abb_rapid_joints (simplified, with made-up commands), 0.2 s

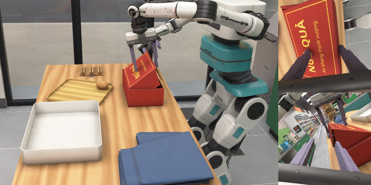R joints 20 57 -39 113 -33 41 -49, 407 -63 160, 16 99 0, 73 -12 -67, 60. L joints 109 17 -111 71 120 -91 -50, 497 105 146, -19 3 -98, -97 15 19, 83. Torso joints 314. Base. Camera 956 1524 691, -26 -87 -41, -96 28 3
T_ROB_R: MoveAbsJ [19.8,57.3,-38.7,112.8,-33.0,41.3,-49.1], v10, fine, tool0;
T_ROB_R: g_MoveTo 59.9;
T_ROB_L: MoveAbsJ [109.2,16.8,-110.8,71.0,119.9,-90.9,-49.9], v10, fine, tool0;
T_ROB_L: g_MoveTo 83.1;
Set_torso [314.2];
Set_base [0.0,0.0,0.0];

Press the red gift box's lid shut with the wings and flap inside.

T_ROB_R: MoveAbsJ [14.9,63.6,-31.9,113.9,-26.7,45.7,-51.5], v300, fine, tool0;
T_ROB_R: g_MoveTo 60.0;
T_ROB_L: MoveAbsJ [109.8,19.1,-111.1,76.1,117.6,-87.1,-47.4], v150, fine, tool0;
T_ROB_L: g_MoveTo 77.1;
Set_base [-0.1,0.1,0.0];
